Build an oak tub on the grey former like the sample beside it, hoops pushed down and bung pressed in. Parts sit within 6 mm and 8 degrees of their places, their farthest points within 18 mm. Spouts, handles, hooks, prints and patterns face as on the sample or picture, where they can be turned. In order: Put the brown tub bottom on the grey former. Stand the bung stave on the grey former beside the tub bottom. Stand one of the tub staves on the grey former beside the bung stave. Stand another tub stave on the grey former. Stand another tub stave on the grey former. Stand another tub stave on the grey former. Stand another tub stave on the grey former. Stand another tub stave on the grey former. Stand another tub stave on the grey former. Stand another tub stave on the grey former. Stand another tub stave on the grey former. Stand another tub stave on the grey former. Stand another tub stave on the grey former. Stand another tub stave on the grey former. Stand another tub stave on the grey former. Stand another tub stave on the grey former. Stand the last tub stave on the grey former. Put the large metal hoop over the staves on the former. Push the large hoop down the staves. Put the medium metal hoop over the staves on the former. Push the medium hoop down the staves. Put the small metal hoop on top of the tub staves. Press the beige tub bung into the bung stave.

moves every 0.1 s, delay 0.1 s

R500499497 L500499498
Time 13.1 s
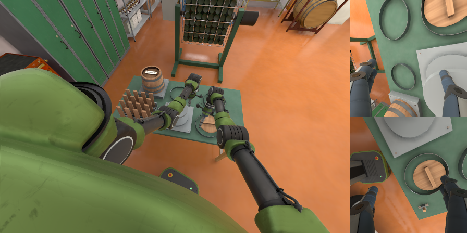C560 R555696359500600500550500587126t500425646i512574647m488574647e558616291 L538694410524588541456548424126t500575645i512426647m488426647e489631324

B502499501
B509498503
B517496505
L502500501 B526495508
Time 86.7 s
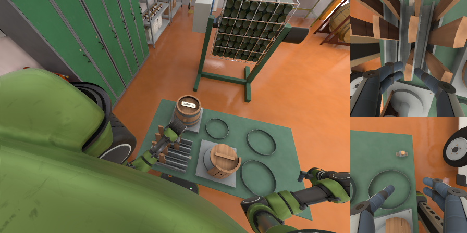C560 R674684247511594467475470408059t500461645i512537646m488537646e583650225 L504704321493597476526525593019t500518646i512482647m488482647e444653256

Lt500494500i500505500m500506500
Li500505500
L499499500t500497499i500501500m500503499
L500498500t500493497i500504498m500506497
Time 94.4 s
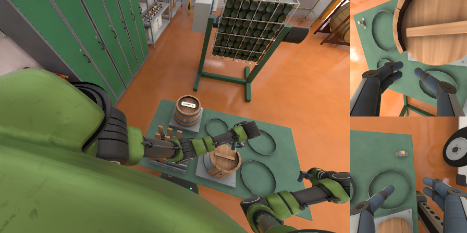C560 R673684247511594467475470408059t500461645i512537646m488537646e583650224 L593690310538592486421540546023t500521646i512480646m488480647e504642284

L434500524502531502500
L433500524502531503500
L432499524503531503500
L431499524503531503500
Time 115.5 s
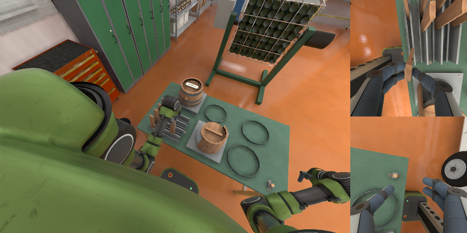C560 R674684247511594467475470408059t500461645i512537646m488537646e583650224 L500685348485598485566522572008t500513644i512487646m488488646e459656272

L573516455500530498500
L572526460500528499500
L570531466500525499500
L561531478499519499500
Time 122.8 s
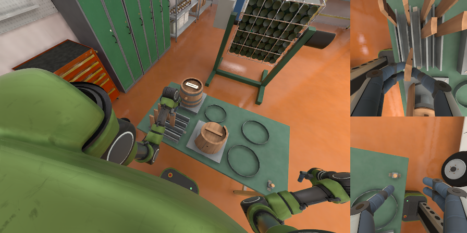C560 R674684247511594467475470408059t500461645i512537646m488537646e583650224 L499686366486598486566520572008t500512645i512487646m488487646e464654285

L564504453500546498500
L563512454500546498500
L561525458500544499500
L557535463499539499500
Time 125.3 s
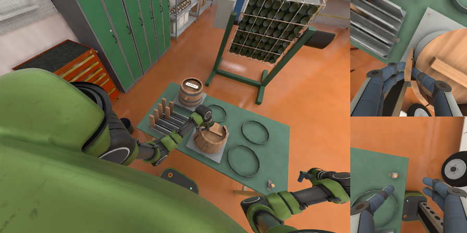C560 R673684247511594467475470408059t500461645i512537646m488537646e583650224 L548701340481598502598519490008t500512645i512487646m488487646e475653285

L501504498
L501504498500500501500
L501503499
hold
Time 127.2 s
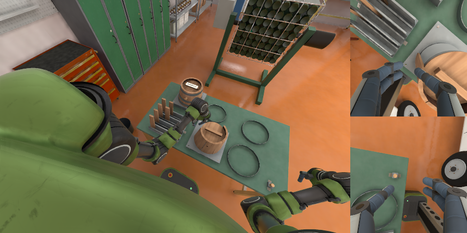C560 R673684247511594467475470408059t500461645i512537646m488537646e583650224 L538691349481598498597519512023t500521645i512480647m488481647e473653287

L429501556501464500500
L429502556501464500500
L428503555501464501500
L429504555501464500500
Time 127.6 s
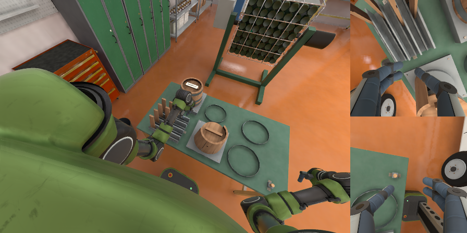C560 R674684247511594467475470408059t500461645i512537646m488537646e583650224 L513691370485598489582519554024t500521645i512480647m488481647e468652292

L429509554501465500500
L433515551501468500500
L446523539501475501500
L463529526501483501500
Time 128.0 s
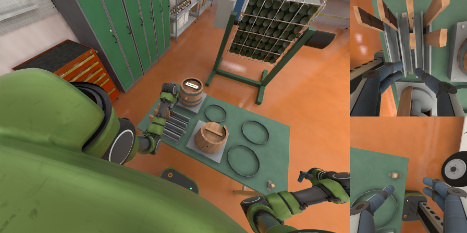C560 R674684247511594467475470408059t500461645i512537646m488537646e583650224 L493693385490598484559519579024t500521645i512480647m488481647e465651298

L480528512501491501500
L491522504
L497513500
hold
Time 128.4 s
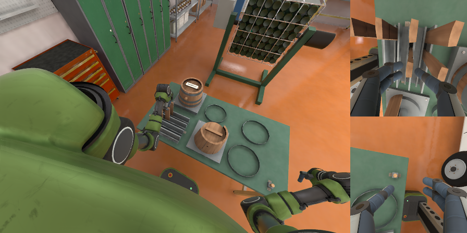C560 R674684247511594467475470408059t500461645i512537646m488537646e583650224 L483703391492598483546519587024t500521645i512480647m488481647e464650300

L499502499
hold
hold
hold
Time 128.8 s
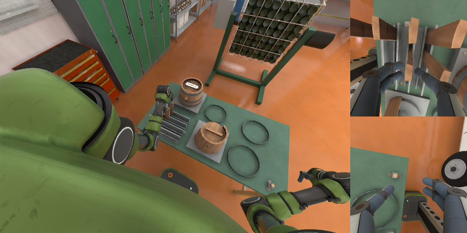C560 R674684247511594467475470408059t500461645i512537646m488537646e583650224 L483704391491598484546518587024t500521645i512480647m488481647e464650300

hold
hold
L500499499
hold
hold
L500500499
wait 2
Lt500495500i500505500m500505500
L499500499499500500500
Lt500495500i500505500m500505500
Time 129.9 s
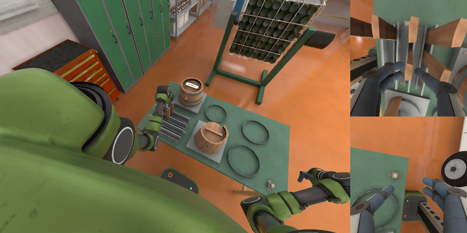C560 R674684247511594467475470408059t500461645i512537646m488537646e583650224 L484704391491598484546518587022t500520645i512481647m488481647e464650300

Lt500495500i500505500m500505500
Lt500495500i500505500m500505500
Lt500498499i500501499m500502499
L500498499t500494497i500504498m500505498
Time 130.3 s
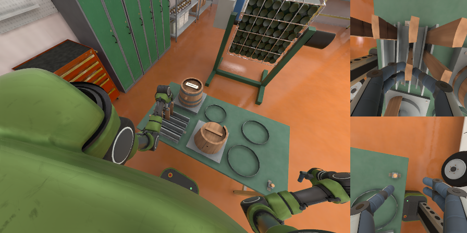C560 R674684247511594467475470408059t500461645i512537646m488537646e583650224 L484704391491598483546519587011t500514646i512487647m488487647e464650300

L500496499t500490495i500508496m500508496
L502490500t500488495i500509496m500509496
L506481499m500510496
L515468497i500509497
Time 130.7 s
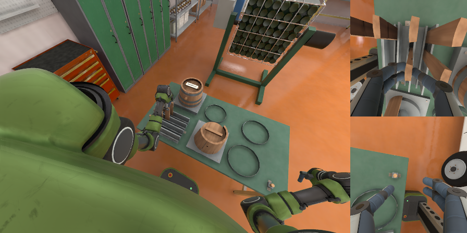C560 R674684247511594467475470408059t500461645i512537646m488537646e583650224 L484703391491598483546519587009t500513645i512487646m488488646e464650300

L525458492500501500500
L541456483500510500500
L554462473500521500500
L559473465500533500500
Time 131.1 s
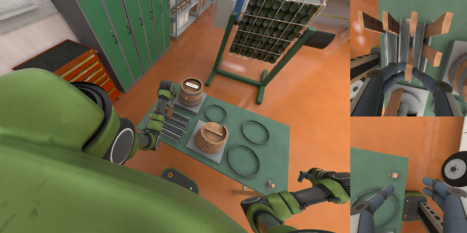C560 R674684247511594467475470408059t500461645i512537646m488537646e583650224 L491692389491598484548519586008t500513645i512488646m488488646e466650301

L558483462500540499500
L553491461500544498500
L550495462500546498500
L547498462500547497500
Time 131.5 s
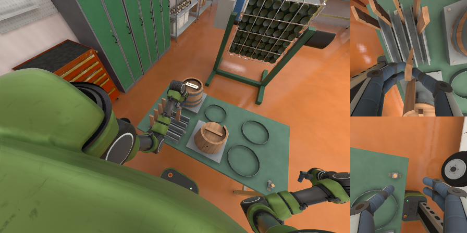C560 R673684247511594467475470408059t500461645i512537646m488537646e583650224 L510684378485598489578519559008t500513645i512487646m488488646e470650298

L545501463500547498500
L543506463500547498500
L542512464500547498500
L541524465500546498500
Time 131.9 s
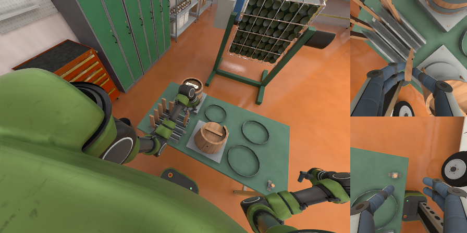C560 R673684247511594467475470408059t500461645i512537646m488537646e583650224 L528685365483599500598517504008t500513645i512487646m488488646e474651294

L540533467499543499500
L538534471499533500500
L535527476499522500500
L528518483500512499500
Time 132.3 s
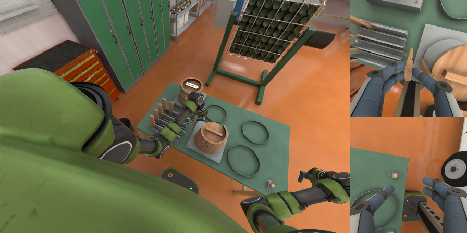C560 R673684247511594467475470408059t500461645i512537646m488537646e583650224 L540694355485599506591517463008t500513645i512487646m488488646e477651293

L520510489500505499500
L510504494
L504501497
hold
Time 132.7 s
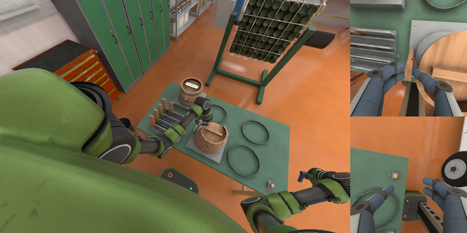C560 R673684247511594467475470408059t500461645i512537646m488537646e583650224 L548699351486599508587516454008t500513645i512487646m488488646e480650293

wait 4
L498499500
hold
hold
L500501498501501501500
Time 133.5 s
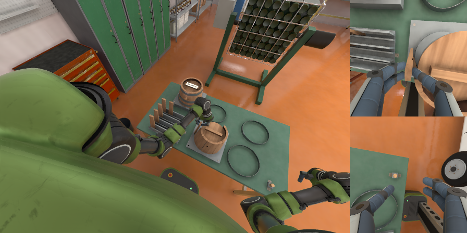C560 R673684247511594467475470408059t500461645i512537646m488537646e583650224 L548699351486599507587516454008t500513645i512488646m488488646e480650293

L503504496501502502500
L506505495
L507504494
L505503495
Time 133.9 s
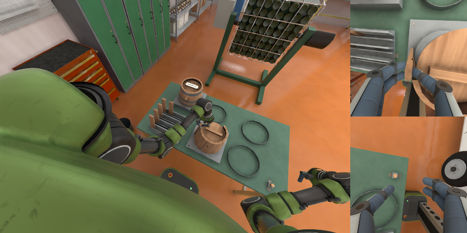C560 R673684247511594467475470408059t500461645i512537646m488537646e583650224 L550700350484598508586518453008t500513645i512487646m488488646e481650293

L502504496
L500504497
L499504497501500501500
L500503498
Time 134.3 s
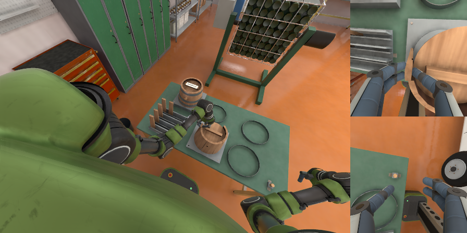C560 R673684247511594467475470408059t500461645i512537646m488537646e583650224 L551702349484598509586518453008t500513645i512487646m488488646e482649293

hold
hold
hold
hold
L498499500t500492497i500507497m500507497
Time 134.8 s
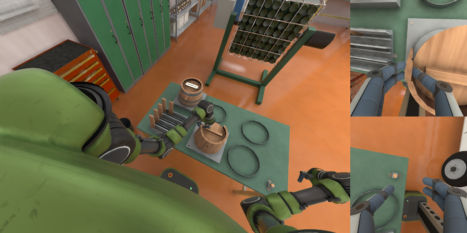C560 R673684247511594467475470408059t500461645i512537646m488537646e583650224 L551703348483598509586519453008t500513645i512487646m488488646e482649293

L498498500t500497499i500502499m500502499
Lt500501500i500499500m500499500
L499496499t500502500i500498500m500498500
L499490499t500503500i500497500m500497500
L497482501500498500500t500504500i500496500m500496500
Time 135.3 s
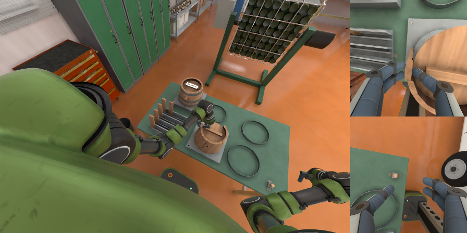C560 R673684247511594467475470408059t500461645i512537646m488537646e583650224 L551702348483598509586519453013t500515645i512485646m488486646e482649293

L488472511500491500500t500505500i500496500m500495500
L475467524500481500500i500497500
L460473540500469500500i500498500
L448483552500460501500
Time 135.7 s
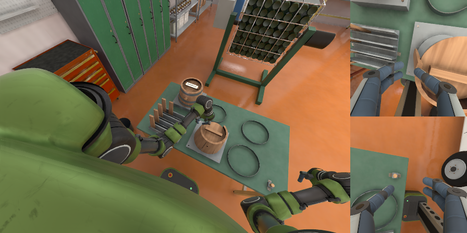C560 R673685247511594467475470408059t500461645i512537646m488537646e583650224 L547693353482598507591519464022t500520645i512481646m488481646e481649294

L440493560500454501500i500499500
L437498563500451501500
L436501563500451501500
L436502563500451501500
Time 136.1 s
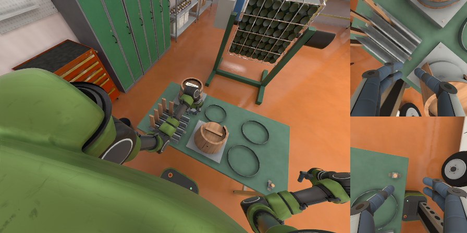C560 R673684247511594467475470408059t500461645i512537646m488537646e583650224 L528691372480598496597520514023t500520645i512480646m488481646e477649299

L435504563500452501500
L435505562501452501500
L435509560501454500500
L438514556501457500500
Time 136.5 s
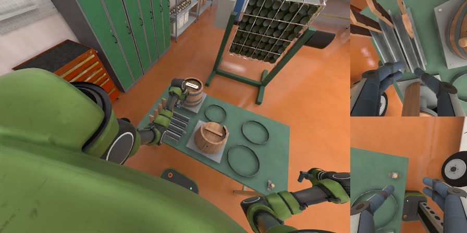C560 R673684247511594467475470408059t500461645i512537646m488537646e583650224 L505693395486598485571521567023t500520645i512480646m488481646e472645310

L450523542501467500500
L465529526501478501500
L481529511501488501500
L492522503
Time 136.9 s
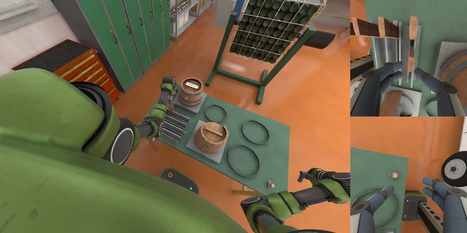C560 R674684246511594467475470408059t500461645i512537646m488537646e583650224 L492701406491598481547521586023t500521645i512480646m488481646e469642317

L497513499
L499506498
hold
hold
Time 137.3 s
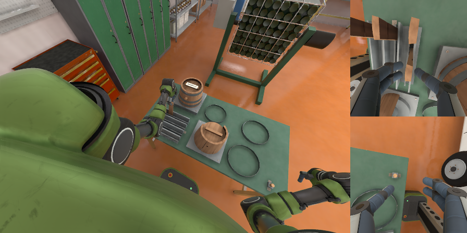C560 R673684247511594467475470408059t500461645i512537646m488537646e583650224 L491704406491598481545521587023t500521645i512480646m488481646e468642317

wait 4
L500499499
hold
L500499499
hold
hold
Lt500496500i500504500m500505500
L500500499
